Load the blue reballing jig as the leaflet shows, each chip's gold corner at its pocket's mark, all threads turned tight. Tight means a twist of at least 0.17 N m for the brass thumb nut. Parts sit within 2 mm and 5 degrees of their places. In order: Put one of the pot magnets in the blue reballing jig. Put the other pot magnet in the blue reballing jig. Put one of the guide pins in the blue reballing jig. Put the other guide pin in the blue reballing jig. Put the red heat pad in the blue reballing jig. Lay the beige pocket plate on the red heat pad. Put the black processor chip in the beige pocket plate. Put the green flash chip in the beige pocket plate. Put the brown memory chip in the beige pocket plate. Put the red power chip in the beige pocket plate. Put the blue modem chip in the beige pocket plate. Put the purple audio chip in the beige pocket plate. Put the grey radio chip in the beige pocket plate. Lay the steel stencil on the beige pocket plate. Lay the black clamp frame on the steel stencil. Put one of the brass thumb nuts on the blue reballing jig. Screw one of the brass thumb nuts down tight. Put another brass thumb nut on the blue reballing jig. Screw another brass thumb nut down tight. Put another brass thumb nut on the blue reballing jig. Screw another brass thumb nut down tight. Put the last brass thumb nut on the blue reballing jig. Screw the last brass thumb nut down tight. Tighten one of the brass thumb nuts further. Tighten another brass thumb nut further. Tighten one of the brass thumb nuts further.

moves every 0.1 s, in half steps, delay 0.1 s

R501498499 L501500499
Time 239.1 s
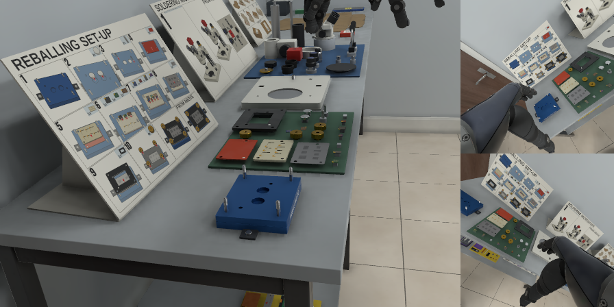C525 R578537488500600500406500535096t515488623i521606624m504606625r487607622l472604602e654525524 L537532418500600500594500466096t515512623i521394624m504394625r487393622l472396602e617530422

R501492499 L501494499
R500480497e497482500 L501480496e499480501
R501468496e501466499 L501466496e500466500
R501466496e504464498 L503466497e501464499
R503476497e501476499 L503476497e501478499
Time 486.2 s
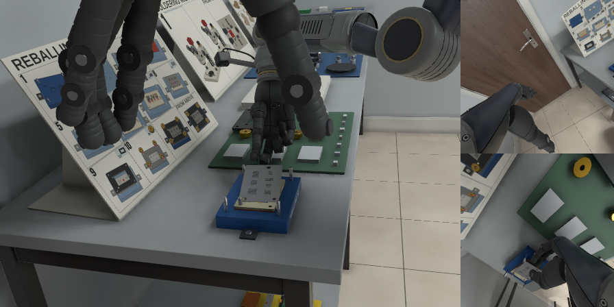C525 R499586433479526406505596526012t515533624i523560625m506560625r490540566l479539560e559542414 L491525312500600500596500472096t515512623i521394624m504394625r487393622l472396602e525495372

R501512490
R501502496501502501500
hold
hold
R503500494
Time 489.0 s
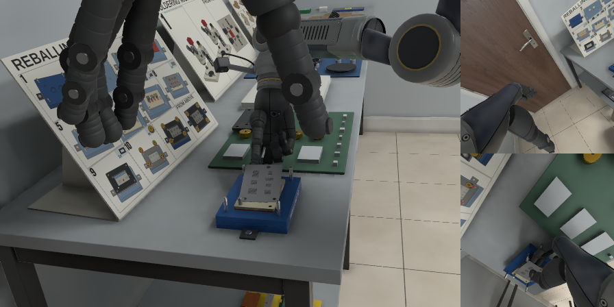C525 R499587429478528407506596528014t515533624i524560625m506563626r490540566l479539560e562544411 L491525313500600500596500472096t515512623i521394624m504394625r487393622l472396602e525495372

Rm500499500
hold
R501500493m500499500
R501498496
R501498499m500499500
R503498500m500498500
hold
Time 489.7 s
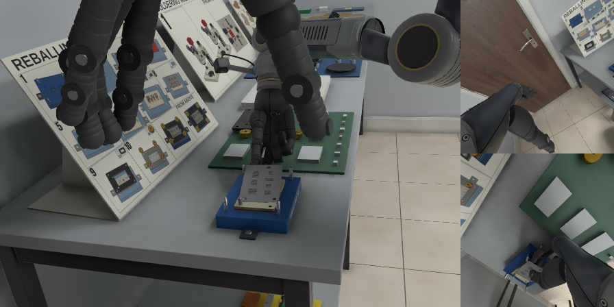C525 R499587429478528406505596527013t515533624i524560625m506562626r490540566l479539560e562543411 L491525312500600500596500472096t515512623i521394624m504394625r487393622l472396602e525495372

hold
R500498497
R500496494
R500496492
R500496489m500501499
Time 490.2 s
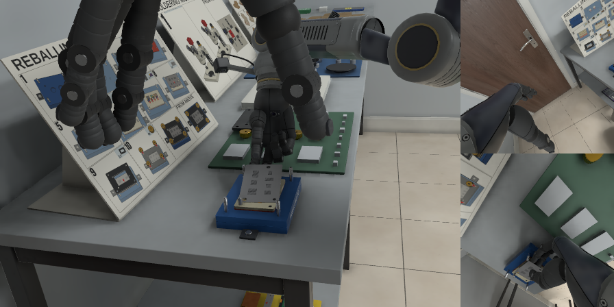C525 R499587428478527406505596527012t515533624i524560625m506560626r490540566l479539560e562543411 L491525312500600500596500472096t515512623i521394624m504394625r487393622l472396602e525495372

R501498490
hold
R503500500
Rm500502501
hold
R501498499
R503494497m500503501
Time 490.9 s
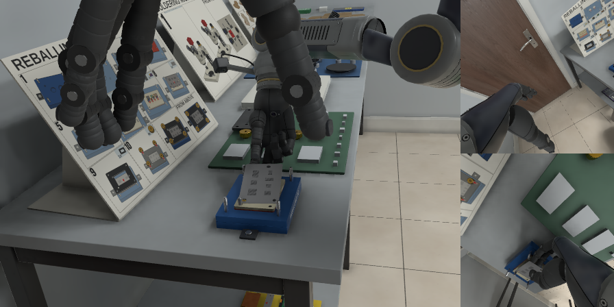C525 R499586427478527406505596527012t515533624i524560625m506560624r490540566l479539560e563544411 L491525312500600500596500472096t515512623i521394624m504394625r487393622l472396602e525495372

R501492496m500503501
Rm500501501
R501496499m500499500
hold
hold
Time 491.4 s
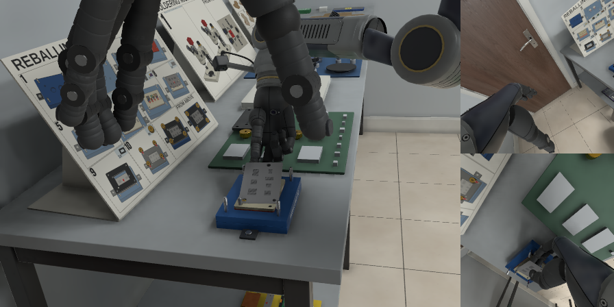C525 R499585427478527406505596527013t515533624i524560625m506562625r490540566l479539560e563544410 L491525312500600500596500472096t515512623i521394624m504394625r487393622l472396602e525495372

hold
R501500496
R500500492
hold
hold
hold
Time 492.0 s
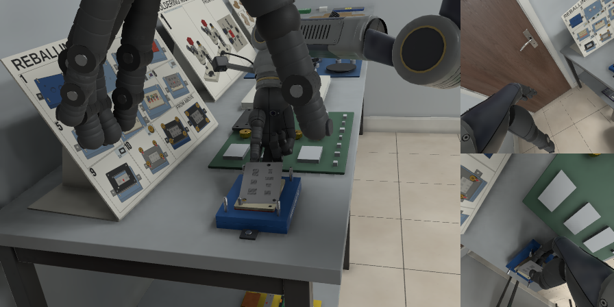C525 R498585426478527406505596527013t515533624i524560625m506561625r490540566l479539560e563544410 L491525312500600500596500472096t515512623i521394624m504394625r487393622l472396602e525495372

Rt500504500i500496500m500495500
hold
Rt500504500i500496500m500495500
Rt500504500i500496500m500495500
Rt500504500i500496500m500495500
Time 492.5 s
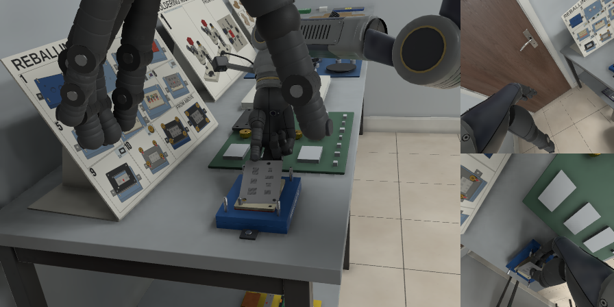C525 R498585426478527406505596527004t515537624i524557625m506556626r490540566l479539560e563544410 L491525312500600500596500472096t515512623i521394624m504394625r487393622l472396602e525495372

Rt500504500i500495500m500495500
Rt500504500i500496500
Rt500505498i499498499m500497498
Rt501516493i498494497m499493495r500500497l500500498
Rt503525488i497490495m499488493
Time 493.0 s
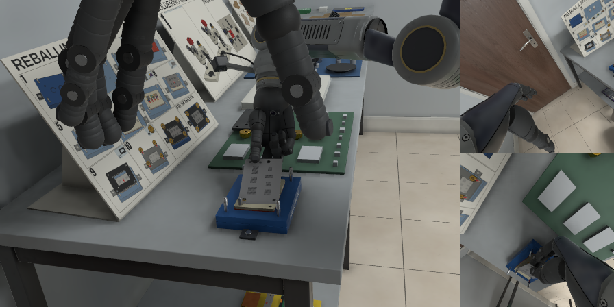C525 R499585426478527406505596527000t515540624i523552625m507552626r490540566l479539560e563544410 L491525312500600500596500472096t515512623i521394624m504394625r487393622l472396602e525495372

Rt503526487i497488494m499487492r500500497l501500497
Rt503525488m498487493r500500497l501501497
Rr500500497
Ri498487494r500500497l500500498
Rr500500497l500500498
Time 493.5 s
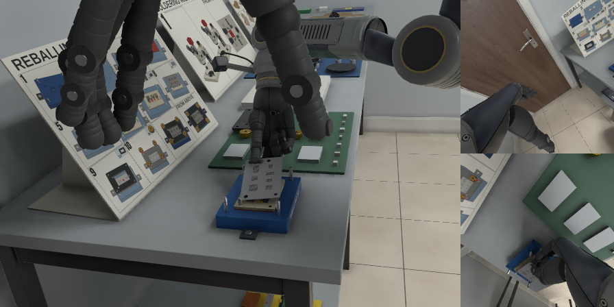C525 R498585426478527406505596527000t516542623i522552625m509551625r490540561l479540555e563544410 L491525312500600500596500472096t515512623i521394624m504394625r487393622l472396602e525495372

hold
R501492499r500501497l500501498
R503486497e493496493
R510482495500502503500i497488495l500501498
R520480494500504506500
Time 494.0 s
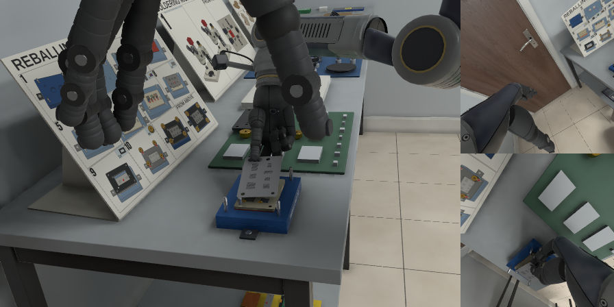C525 R499584425478527406505596527000t516542623i523552625m509551625r490541558l478541553e563544408 L491525312500600500596500472096t515512623i521394624m504394625r487393622l472396602e525495372

R528484491499506507500r500501499l500501498
R529488489497506509500
R532492489497506509500
R529494489496508507500r499501499
R518496492
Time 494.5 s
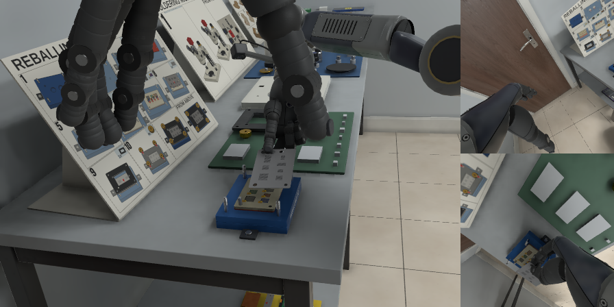C525 R506580423471525408500597526000t516542623i523552625m508551625r490542556l478542551e575548406 L491525312500600500596500472096t515512623i521394624m504394625r487393622l472396602e525495372

hold
hold
hold
hold
R489502500501500501500
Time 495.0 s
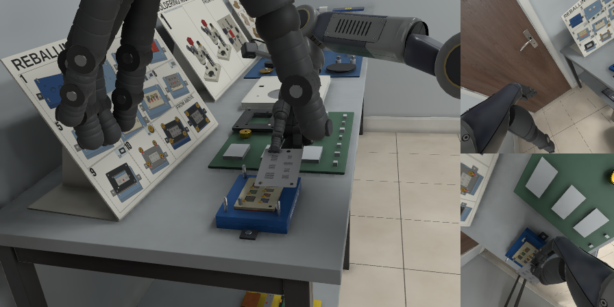C525 R507580422469523408500597524000t516542623i523552625m508551625r490542556l478542551e576548405 L491525312500600500596500472096t515512623i521394624m504394625r487393622l472396602e525495372

R473506502501502501500
R468508502501504501500
R470512502
R480514501503502500500
R492514500
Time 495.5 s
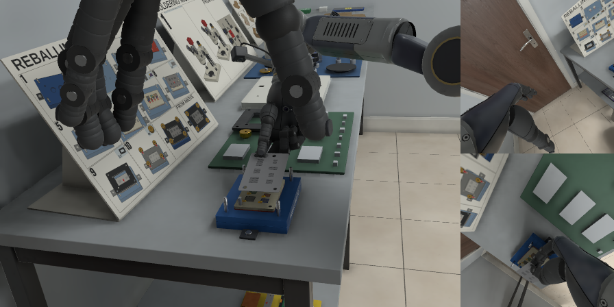C525 R500583423467524409499597525000t516542623i523552625m508551625r490542556l478542551e571546406 L491525312500600500596500472096t515512623i521394624m504394625r487393622l472396602e525495372

R499508499
R501502499
hold
hold
R501502499501500501500
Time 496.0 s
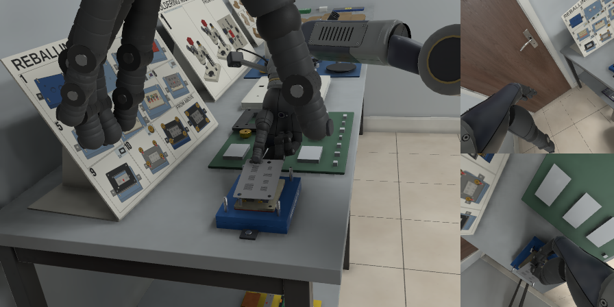C525 R499584423467525409500597526000t516542623i523552625m508551625r490542556l478542551e571546406 L491525312500600500596500472096t515512623i521394624m504394625r487393622l472396602e525495372

R501504501i498488495m496487492r500501500
R501504501
R501504499499502501500
R501504499
R501504499500500500500i498489495
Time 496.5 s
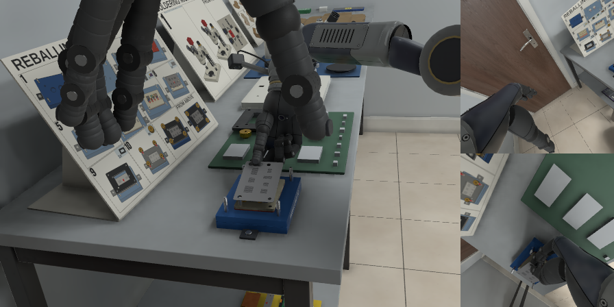C525 R499586423466524409499596526000t516542624i523552625m509551624r490543556l478542551e571547406 L491525312500600500596500472096t515512623i521394624m504394625r487393622l472396602e525495372

R501504499
hold
R503502500i497491496m496486492
R503500500
hold
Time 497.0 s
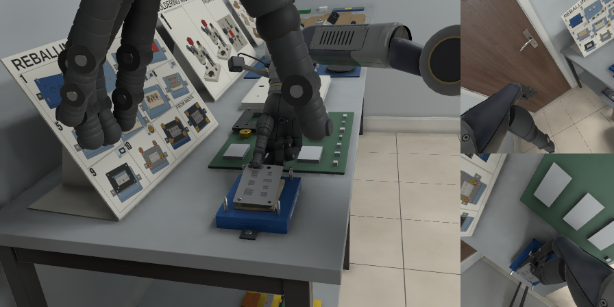C525 R499587424466525409499596526000t516542624i525552625m507551625r490543556l478542551e571547406 L491525312500600500596500472096t515512623i521394624m504394625r487393622l472396602e525495372

Rm498488493
hold
R501500499501500499500i496490496m500490495
R503500497503502497500i496489495m504494497
R501500496506502497500
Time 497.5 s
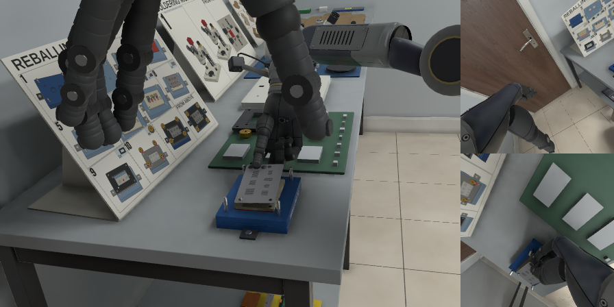C525 R499587423466526410500596528000t517542623i524553625m506551625r490543556l478542551e572547406 L491525312500600500596500472096t515512623i521394624m504394625r487393622l472396602e525495372

R500502497i497487494m499489494
R501502499503500500500
hold
Rt501524488i496489495m501491495
hold
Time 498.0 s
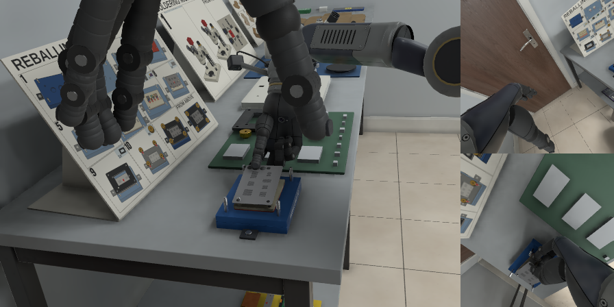C525 R499587423466529410501595530000t517542623i526553625m504550625r490543556l478542551e572547405 L491525312500600500596500472096t515512623i521394624m504394625r487393622l472396602e525495372

Rt499504498i500499500m500499499l501500500
Rt500490500i501500500m498499500
Rt501491499
Rt501491499
Rt499489500m500501500
